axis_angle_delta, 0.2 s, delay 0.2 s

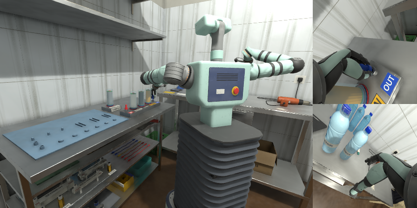R 269 -506 313, 0 0 -100, 50 -87 1, 81, tips 13 -10 103, 18 89 104, 3 90 105. L 682 142 72, 1 -4 -100, -95 -32 0, 16, tips 13 -25 104, 20 -52 105, 6 -53 105. Base. Camera -661 590 393, 91 -33 -26, -33 -94 3

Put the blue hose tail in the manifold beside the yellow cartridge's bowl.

right position: 0.0 0.0 0.0
left position: 0.1 -0.1 -0.3; rotation: 0.18 0.91 0.38 0.1; gripper: 0.1; thumb: 0.1 -1.6 -0.6; index: -0.1 0.9 -0.3; middle: 0.0 0.7 -0.3
base: 0.0 0.0 0.0
